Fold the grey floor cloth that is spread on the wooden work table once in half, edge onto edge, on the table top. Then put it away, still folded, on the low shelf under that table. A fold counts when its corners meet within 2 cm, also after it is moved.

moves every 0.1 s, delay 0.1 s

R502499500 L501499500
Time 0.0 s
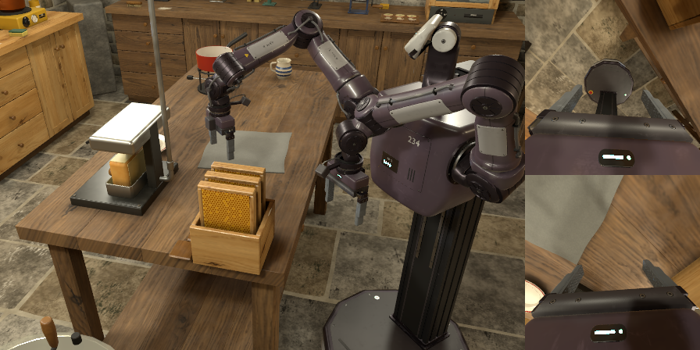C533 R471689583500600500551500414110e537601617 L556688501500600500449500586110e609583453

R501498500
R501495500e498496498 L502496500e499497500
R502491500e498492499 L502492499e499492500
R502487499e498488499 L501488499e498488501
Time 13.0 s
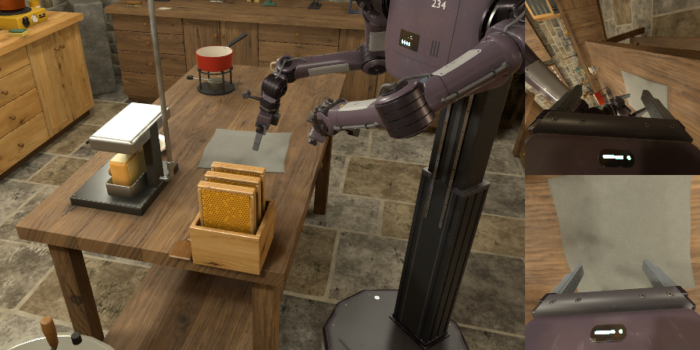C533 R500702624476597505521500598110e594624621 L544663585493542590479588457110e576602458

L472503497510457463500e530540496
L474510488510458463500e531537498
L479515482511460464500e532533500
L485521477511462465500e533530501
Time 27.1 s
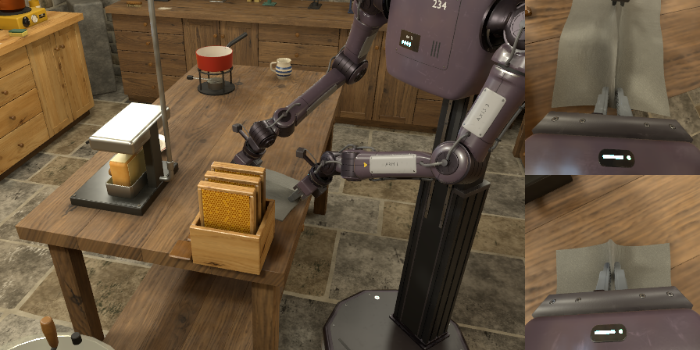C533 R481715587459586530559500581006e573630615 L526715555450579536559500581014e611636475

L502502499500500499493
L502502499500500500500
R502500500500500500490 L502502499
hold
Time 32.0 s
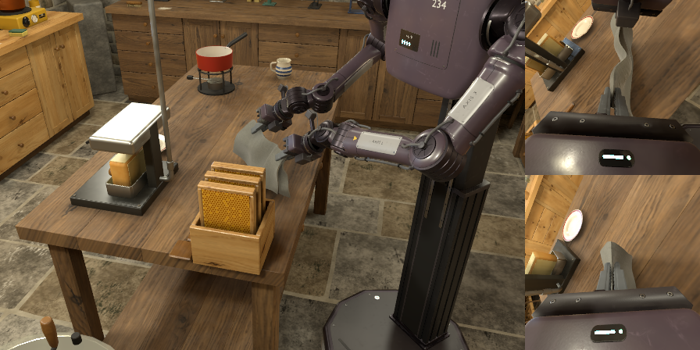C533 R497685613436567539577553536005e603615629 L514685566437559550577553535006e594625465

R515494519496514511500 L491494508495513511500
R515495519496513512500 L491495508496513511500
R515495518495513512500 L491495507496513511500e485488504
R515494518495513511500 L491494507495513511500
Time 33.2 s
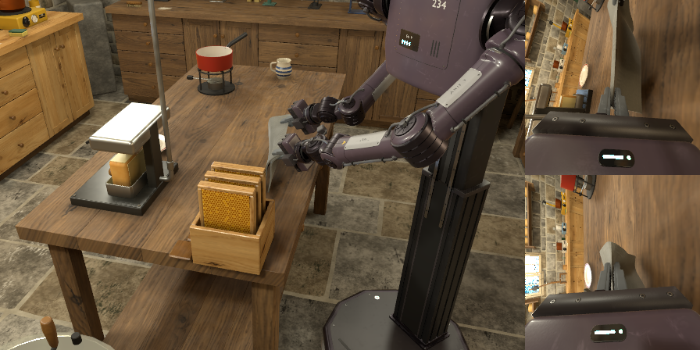C533 R525689629437550560557582492005e623612616 L517690574445546570557582491006e587620467

R535526498500503501500 L530526494500502500500
R534526498500503501500 L528527494500502500500e511509500
R534524497500503500500 L528526494500502500500
R533523496500503500500 L527524493499502500500
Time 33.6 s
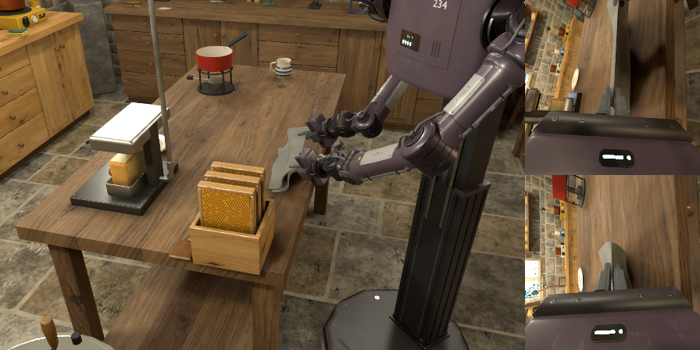C533 R538699628439549562556582490005e626613611 L528699573448545572556582490006e591623467

R532522496500504500500 L526522493499502500500
R530519496500504500500 L524520493500502500500
R527517497500503500500 L522519494500502500500
R521513498500502500500 L516514495500502500500
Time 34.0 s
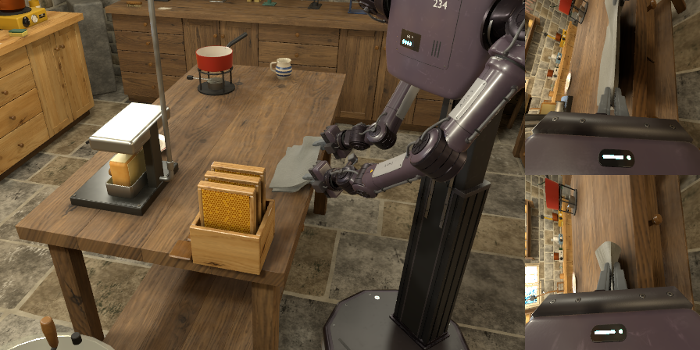C533 R552709626442549565555582487005e629615605 L539709571451545574556582487006e596627467

R513508499500502500500 L510509495
R507504500 L505505496
hold
hold
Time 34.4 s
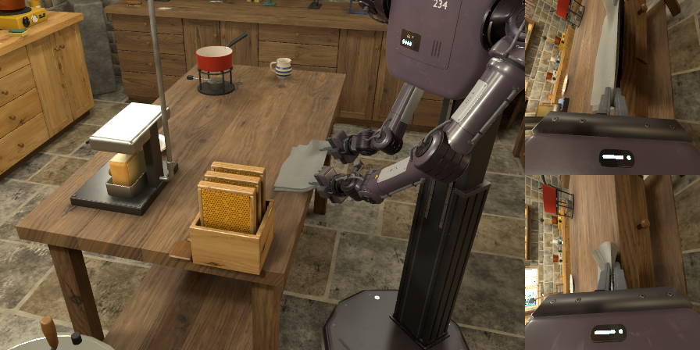C533 R556712625443549566555582487005e629616601 L543712571452545576555582486006e599629468

hold
hold
R500499501500500500521 L500500497499499500520
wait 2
R501500502
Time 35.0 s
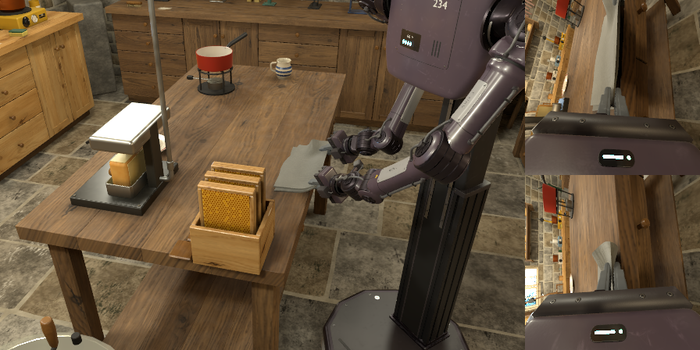C533 R556712625443549566555582487006e629616601 L543712571452545575555582486013e599629468

hold
hold
R500499499500500500504 L502500500500500500504
R501498499 L502498498
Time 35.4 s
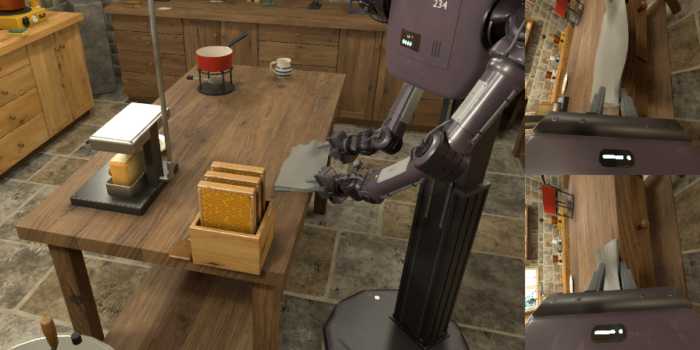C533 R556712626443549566555582486030e629616602 L542712570452546575555582486030e599629468

R502497500500501499500 L503496497500499499500
L502497497
hold
R504499499 L503499499
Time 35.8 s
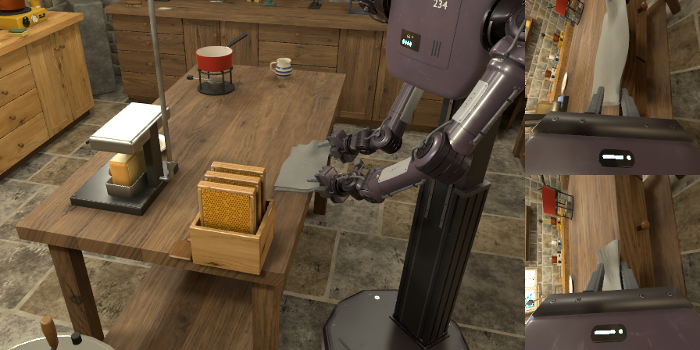C533 R557711626444550566556582486030e630616602 L543711569451546574556582486030e599628466

R507499498500500500515 L507499499500500500515
R513499497 L513499497
R518499496500500500526 L517499495500501500526
R519500498 L518500494502503501500e510504490
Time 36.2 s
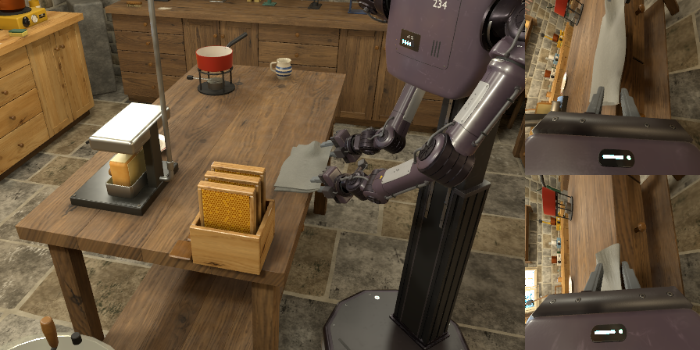C533 R561711625444550566556582486048e632614601 L548711568452546575556581486030e600628463

R518503501501501501520 L517503494504505501538e513506492
R516505504502502502500 L514506495506508500500e508504497
R513507507503503502500 L510507495507510500512
R510507507502503501500 L507506496506509500500
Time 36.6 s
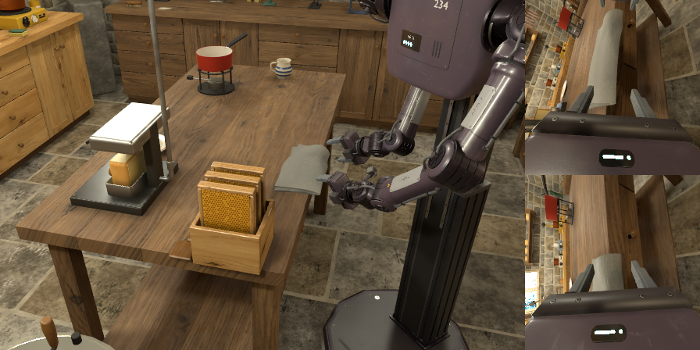C533 R569713627445547569554583487068e632615598 L554713566460540583554583486070e604630461

R506504504501502501500 L504504498504506500500
R504501502 L503502499502503500500
hold
R501500500
